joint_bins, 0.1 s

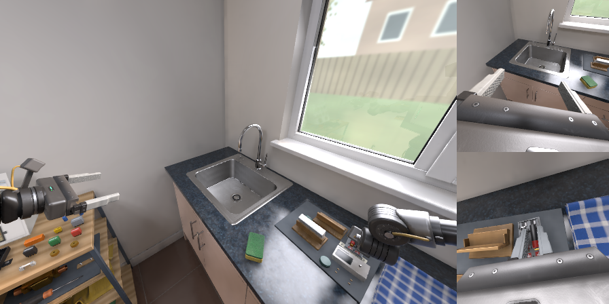R joints 93 54 -122 110 -66 -53 12, 549 -493 49, 54 -46 -70, -70 -71 -7, 19. L joints 1 69 39 135 -65 -2 -91, 472 402 331, 83 -43 -35, -52 -83 -19, 110. Torso joints 813. Base. Camera 140 5 629, 89 7 -45, 7 -100 0

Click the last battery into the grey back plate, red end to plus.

128 128 128 128 127 129 128 1 128 128 128 129 128 128 129 255 128 128 128 128
